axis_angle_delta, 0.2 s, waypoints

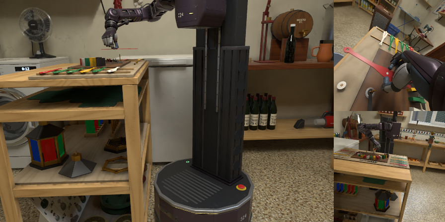R 262 -367 922, -10 14 -99, 78 62 0, 14, tips 14 18 91, 15 51 92, 5 36 58, -8 34 52, -18 34 46. Base. Camera 879 758 944, -62 -74 -27, -76 65 -2

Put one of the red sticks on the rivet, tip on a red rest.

position: -2.4 -6.1 0.0; rotation: -0.01 0.01 -1.00 21.5; gripper: 1.0; thumb: 0.0 0.1 -0.1; index: 0.1 -0.4 -0.2; middle: 0.0 0.0 0.0; ring: 0.0 -0.1 0.1; little: 0.0 0.0 0.1
base: 0.0 0.0 0.0
